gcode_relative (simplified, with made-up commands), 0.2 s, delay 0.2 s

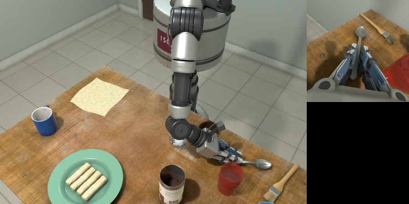R 385 455 31, -43 70 -57, 85 52 0, 14. Camera 1008 580 867, -56 -45 -70, -62 79 -1

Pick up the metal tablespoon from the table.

G91 G1 X10.7 Y-6.0 Z39.1 A-2.2 B-2.4 C0.5 S0.2
